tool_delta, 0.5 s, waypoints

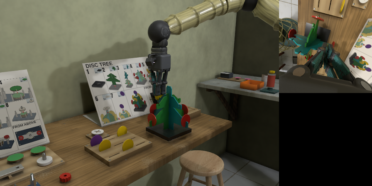R 75 242 951, 0 100 -1, -62 1 79, 2. Camera 411, 0 25 97, 100 2 0

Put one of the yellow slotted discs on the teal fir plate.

R499499505500500500498
